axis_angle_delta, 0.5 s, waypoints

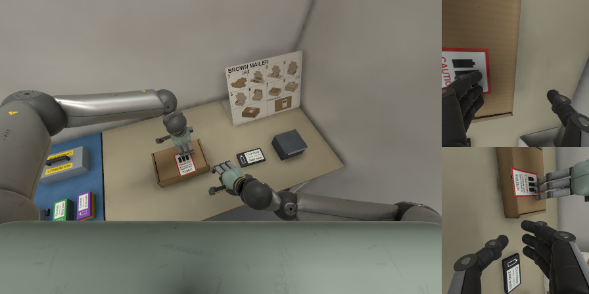R 374 0 162, 54 42 -73, 72 23 66, 20, tips 0 -20 145, 23 18 147, 0 18 147, -23 18 147. L 556 173 108, 26 8 -96, 90 33 27, 99, tips 0 59 145, 23 -58 147, 0 -58 146, -23 -58 146. Base. Head 0 60. Camera 121 0 812, 50 0 -87, 0 -100 0

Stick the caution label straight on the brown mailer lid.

right position: 0.0 0.0 0.0; gripper: 2.0; thumb: 0.0 0.0 0.0; index: 0.0 0.0 0.0; middle: 0.0 0.1 0.0; ring: 0.0 0.0 0.0
left position: 1.5 0.4 -0.2; rotation: 0.60 -0.53 0.60 0.8; gripper: 9.9; thumb: 0.0 0.0 0.0; index: 0.0 0.0 -0.1; middle: 0.0 -0.1 0.1; ring: 0.0 0.0 0.0
base: 0.0 0.0 0.0
